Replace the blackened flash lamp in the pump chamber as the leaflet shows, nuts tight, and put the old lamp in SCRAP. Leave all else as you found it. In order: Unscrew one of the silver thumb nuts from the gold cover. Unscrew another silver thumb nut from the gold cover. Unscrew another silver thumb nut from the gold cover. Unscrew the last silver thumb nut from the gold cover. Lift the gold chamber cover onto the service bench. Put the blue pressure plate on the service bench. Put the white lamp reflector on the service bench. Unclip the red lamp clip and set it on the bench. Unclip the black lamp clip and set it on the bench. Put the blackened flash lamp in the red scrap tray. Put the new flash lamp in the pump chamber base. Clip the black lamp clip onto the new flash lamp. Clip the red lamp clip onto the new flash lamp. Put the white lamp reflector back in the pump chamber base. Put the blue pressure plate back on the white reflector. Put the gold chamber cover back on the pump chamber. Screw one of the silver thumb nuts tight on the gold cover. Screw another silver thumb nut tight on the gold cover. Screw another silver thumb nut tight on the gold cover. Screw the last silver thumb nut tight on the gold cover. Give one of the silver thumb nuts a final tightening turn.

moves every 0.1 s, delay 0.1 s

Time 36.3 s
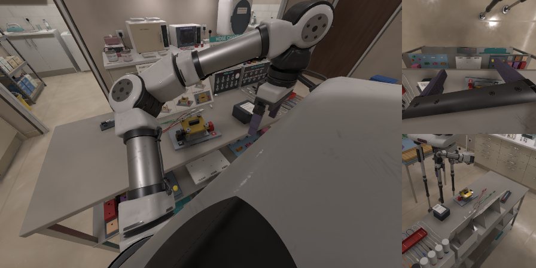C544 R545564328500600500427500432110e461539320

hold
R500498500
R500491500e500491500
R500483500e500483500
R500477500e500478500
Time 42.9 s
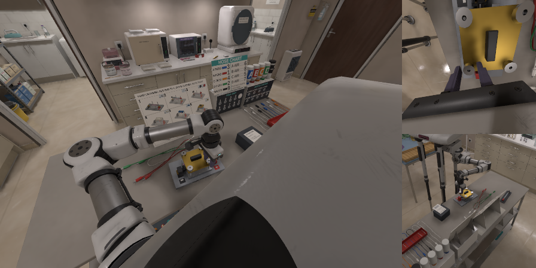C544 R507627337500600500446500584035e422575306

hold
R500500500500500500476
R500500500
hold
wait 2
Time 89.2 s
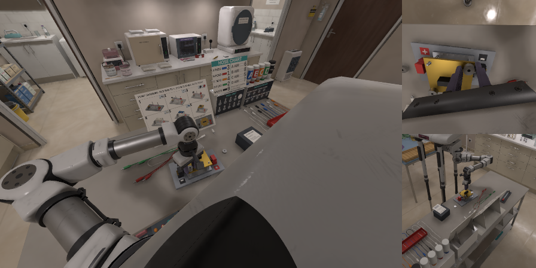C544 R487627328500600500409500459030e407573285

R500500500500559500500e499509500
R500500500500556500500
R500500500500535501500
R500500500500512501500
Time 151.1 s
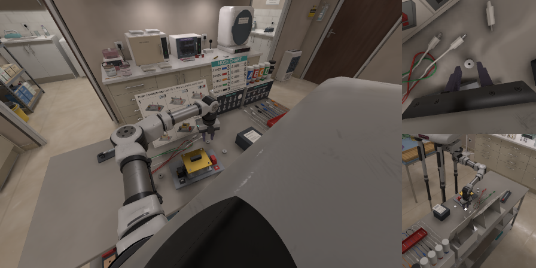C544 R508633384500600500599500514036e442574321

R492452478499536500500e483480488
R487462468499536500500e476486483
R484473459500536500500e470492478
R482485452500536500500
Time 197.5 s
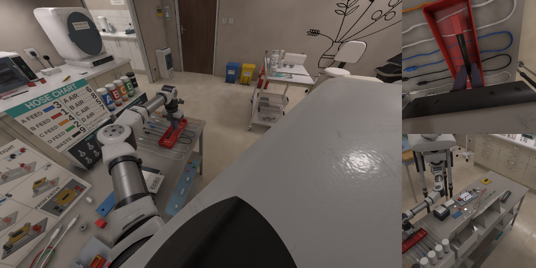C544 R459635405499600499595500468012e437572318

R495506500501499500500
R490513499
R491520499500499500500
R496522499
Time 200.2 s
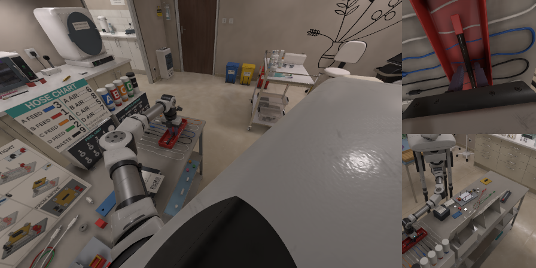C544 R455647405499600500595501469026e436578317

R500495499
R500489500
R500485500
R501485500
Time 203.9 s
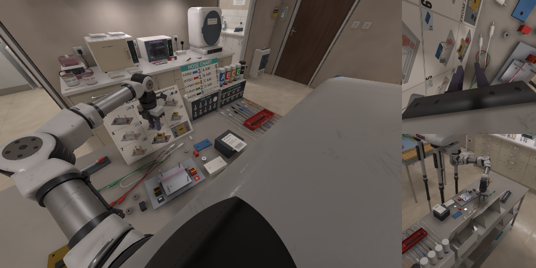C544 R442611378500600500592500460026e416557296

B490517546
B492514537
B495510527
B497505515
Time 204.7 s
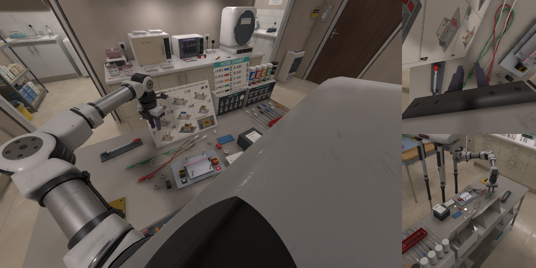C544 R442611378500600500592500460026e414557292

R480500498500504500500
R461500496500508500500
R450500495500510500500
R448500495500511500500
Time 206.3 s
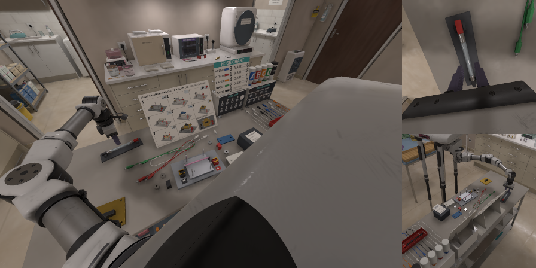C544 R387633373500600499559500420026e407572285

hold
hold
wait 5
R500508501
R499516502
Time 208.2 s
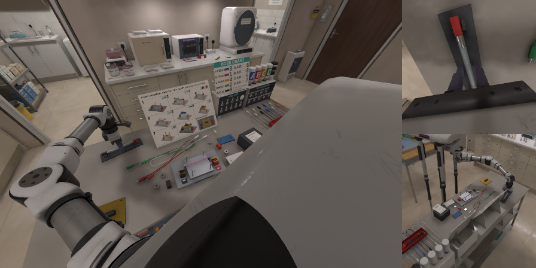C544 R386643374500600499559500419026e407578286

hold
R500499500
R500494500
R500487499
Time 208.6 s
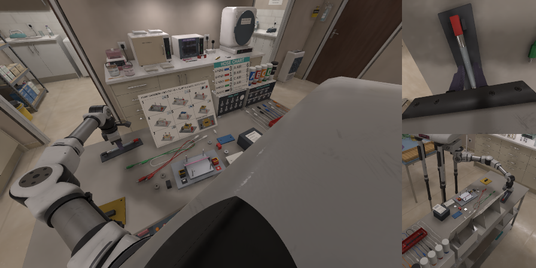C544 R386643374500600499559500419012e407577286

R502478499
R508471497500501500500
R521468494500502500500
R534468490500502500500
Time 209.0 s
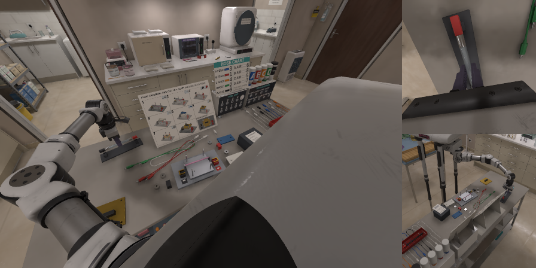C544 R391631372499600500558500418012e406571283

R543474487500502500500
R547481486500503500500
R549488485500503499500
R550491484500503499500
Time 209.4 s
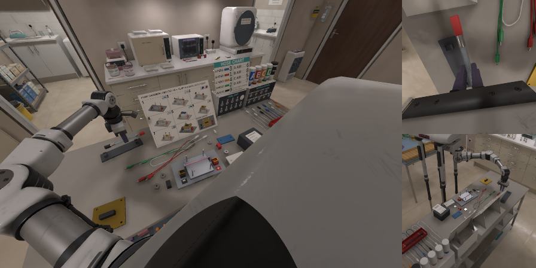C544 R408623367499600500555501416012e403565276

R551493484500503499500
R552496485499503499500
R551498485499502499500
R551498485500502500500
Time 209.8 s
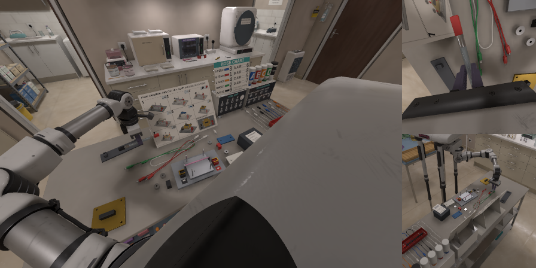C544 R432620359499600500551500414012e403562274

R552499485500503500500
R552500485500503499500e503500508
R552500485500503499500
R551500484500503499500
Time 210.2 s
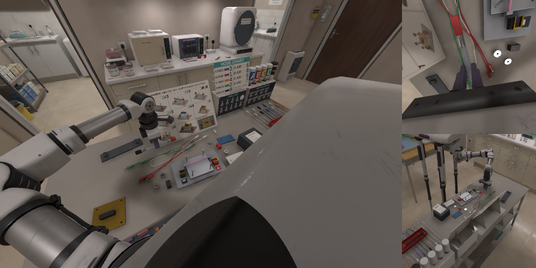C544 R452620353499600500548501412012e405560277

R551499484499503499500
R551500484499503499500
R551501485500503500500
R550503485500503500500
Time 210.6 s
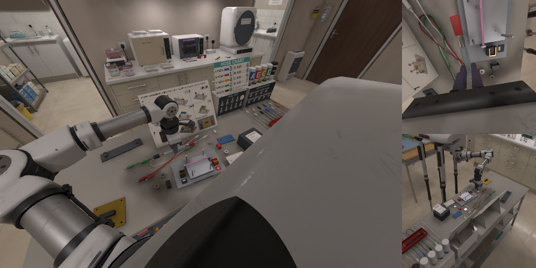C544 R474620346499600500544500410012e409558286

R548510485500503499500
R544518486500502499500
R532526490500502499500
R519530495500502500500
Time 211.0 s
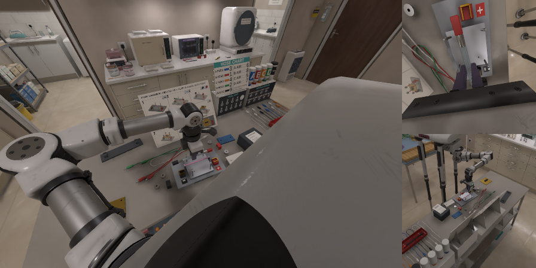C544 R495628340499600500540500408012e416560297

R509527498
R503519499500501499500
R500510500
hold
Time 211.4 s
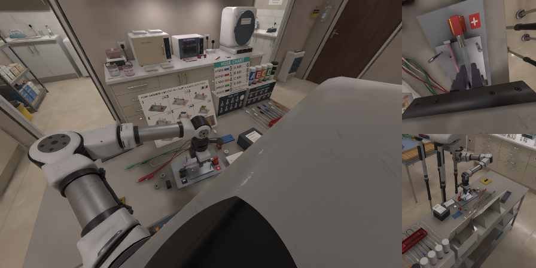C544 R497636339499600500539500408012e417564299

R500500500
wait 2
R499501501
R497502502
R498504501
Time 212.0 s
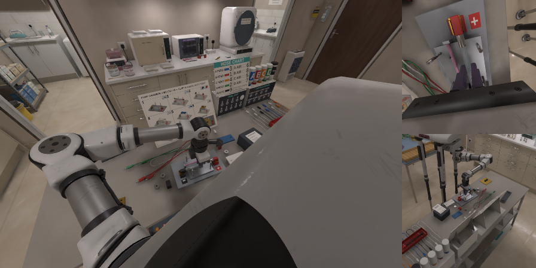C544 R496637340500600500539500408012e417564299

R499505501
R500505500
R500505500
R500505500
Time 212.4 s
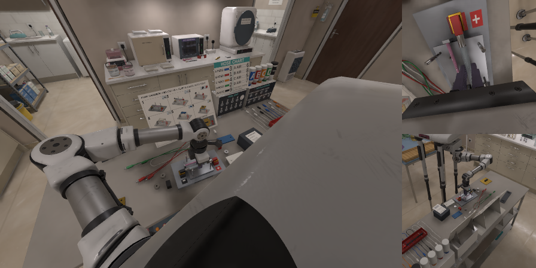C544 R496639340500600500539500408012e417566299

R500505500
hold
R500500500
hold
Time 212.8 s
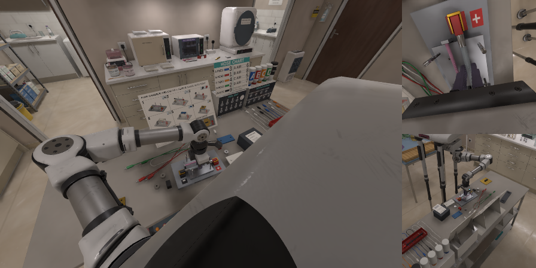C544 R496640340499600500539500408012e417566299

hold
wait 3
R501500501500500500508
hold
R500500500
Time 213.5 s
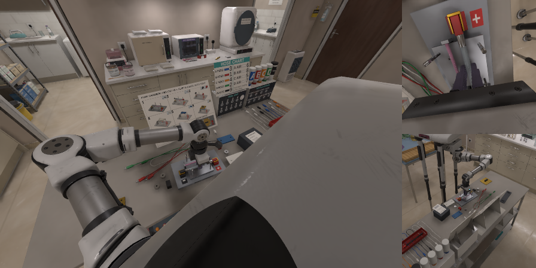C544 R496640340499600500539500408012e417566299

hold
hold
hold
R500497500
R500487500
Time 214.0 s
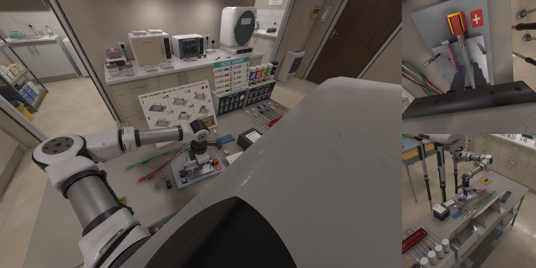C544 R496639340500600500539500408020e417566299

R498474499
R494463497
R486460492
R474469484
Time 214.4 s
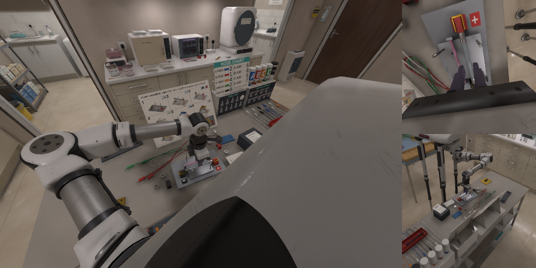C544 R493625338500600500539500408020e415558294

R463483478
R457496475
R456506474
R458514475
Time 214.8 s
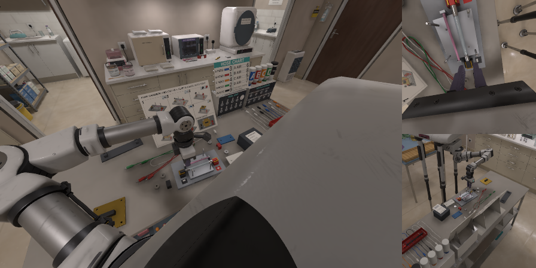C544 R476622328500600500539500408020e404558274

R463521477
R472529482e489520468
R482532489
R491525495
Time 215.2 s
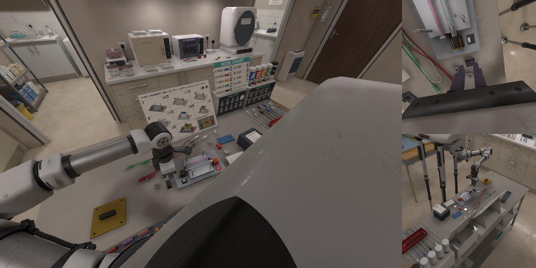C544 R464632321500600500539500408020e398565258

R497514498500500501500
R499506499
hold
hold
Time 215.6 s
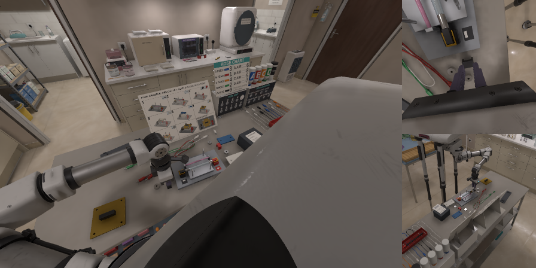C544 R463637320499600500539500408020e398567258

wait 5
R499500500500500500523
hold
hold
hold
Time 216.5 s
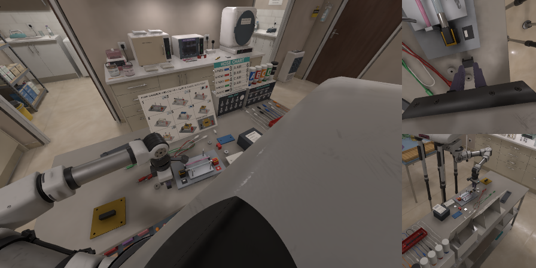C544 R462637320499600500539500408020e398567258

hold
hold
R500502501
R498509501
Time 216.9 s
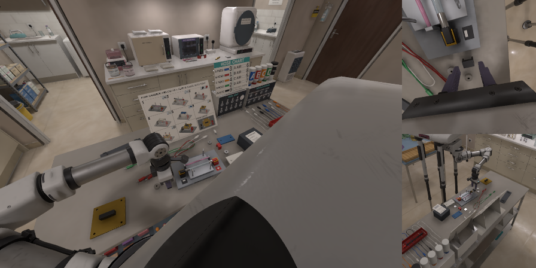C544 R462637320499600500539500408043e398567258

R497515501
R498517500
R499515500
R500512500
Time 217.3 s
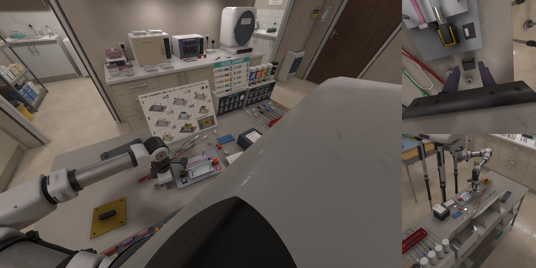C544 R462643320499600499539500408043e398570258

R501509500
hold
R500501500
hold
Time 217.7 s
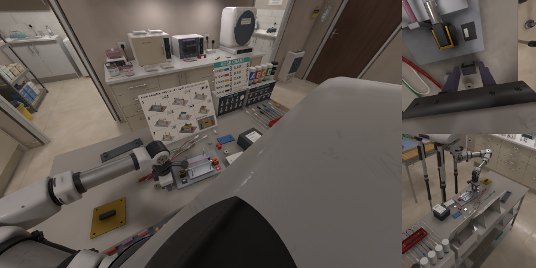C544 R462646320499600500539500408043e398571259

hold
R500500500500500500476
hold
hold
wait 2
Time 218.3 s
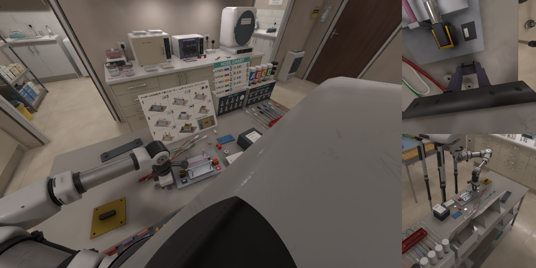C544 R461646320499600500539500408029e398571259

hold
R500496500
R500487500
R502475501
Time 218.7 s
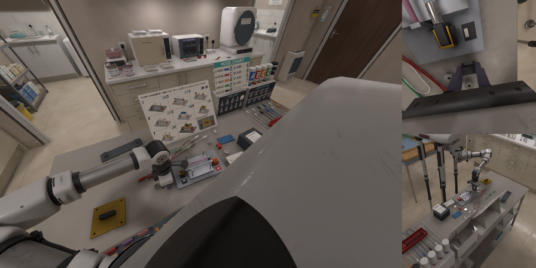C544 R462644320499600500539500408029e398570258

R506463505
R512459510
R523470519
R531484524
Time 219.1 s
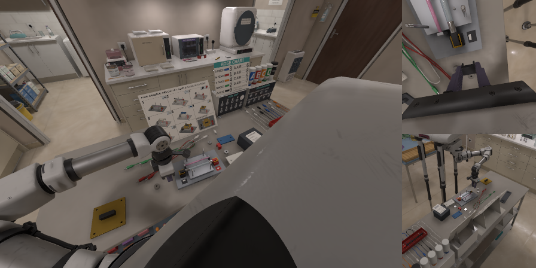C544 R469628326499600500539500408029e400562265

R529497522
R521506516
R510513508
R502514502
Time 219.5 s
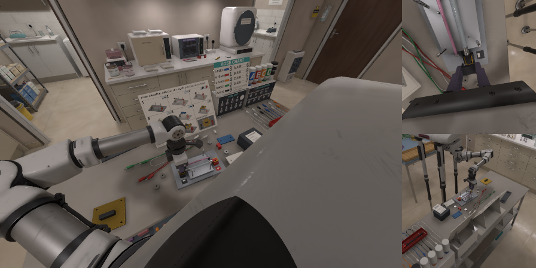C544 R476631332499600499539500408029e405562278

R500509500
hold
hold
hold
R500502500
